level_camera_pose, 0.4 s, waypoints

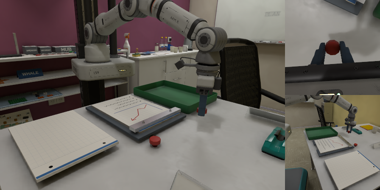R 200 243 570, 0 100 0, 34 0 94, 32. Base. Camera 318, 0 32 95, 100 -1 0
R550561392500600500534500594032 B500500500

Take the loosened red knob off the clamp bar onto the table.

R551571392500600501576499565022
